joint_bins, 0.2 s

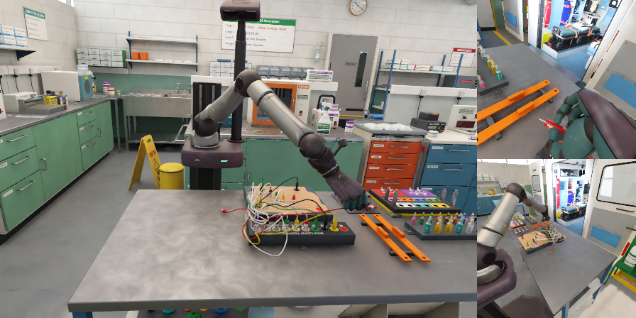R joints -34 55 1 63 36 25 -14, 604 484 108, -20 36 -91, 88 48 0, 1, tips 20 33 106, 19 53 108, 6 45 62, -10 43 56, -22 42 51. Torso joints 699. Base. Camera 1384 43 506, -95 9 -30, 7 100 5

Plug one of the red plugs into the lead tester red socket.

99 131 90 119 96 139 145 0 128 130 127 128 126 126 128 128 128 128 128 128 128 128 128 128 128 128 128
